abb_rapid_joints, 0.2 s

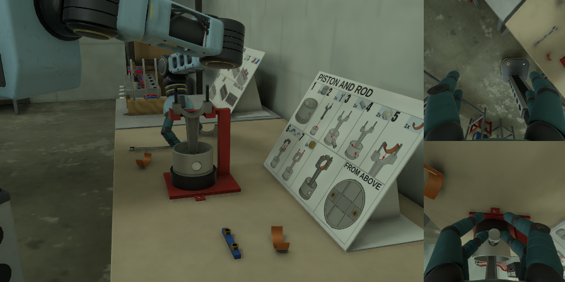R joints 74 26 -97 87 81 -102 102, 409 -153 73, -28 -35 -89, 79 -62 -1, 31, tips 19 -24 132, 19 23 131, -19 18 130, -19 -18 130. L joints 146 72 -114 108 -65 113 -53, 377 347 421, 0 0 -100, 0 -100 0, 112, tips 19 66 131, 19 -66 131, -19 -66 131, -19 66 131. Torso joints 740. Base. Camera -375 -741 416, 80 50 -33, 53 -85 0
T_ROB_R: MoveAbsJ [73.6,25.6,-96.7,87.4,81.4,-101.6,102.3], vmax, fine, tool0;
T_ROB_R: g_MoveTo 30.8;
T_ROB_R: Set_thumb [18.6,-23.9,131.5];
T_ROB_R: Set_index [18.6,23.0,130.7];
T_ROB_R: Set_middle [-18.6,17.7,130.0];
T_ROB_R: Set_ring [-18.6,-17.9,129.9];
T_ROB_L: MoveAbsJ [146.2,72.4,-114.1,107.7,-64.9,113.4,-53.0], vmax, fine, tool0;
T_ROB_L: g_MoveTo 111.7;
T_ROB_L: Set_thumb [18.6,66.1,131.1];
T_ROB_L: Set_index [18.6,-66.1,131.1];
T_ROB_L: Set_middle [-18.6,-66.1,131.1];
T_ROB_L: Set_ring [-18.6,66.1,131.0];
Set_torso [740.5];
Set_base [0.0,0.0,0.0];

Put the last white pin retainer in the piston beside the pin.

T_ROB_R: MoveAbsJ [72.1,26.5,-96.7,85.6,83.1,-103.3,106.8], vmax, fine, tool0;
T_ROB_R: g_MoveTo 30.9;
T_ROB_R: Set_index [18.6,23.4,130.8];
T_ROB_R: Set_middle [-18.6,13.7,128.9];
T_ROB_R: Set_ring [-18.6,-14.0,128.8];
T_ROB_L: MoveAbsJ [146.2,72.5,-114.1,107.7,-64.9,113.4,-53.0], vmax, fine, tool0;
Set_base [-0.1,0.0,0.0];
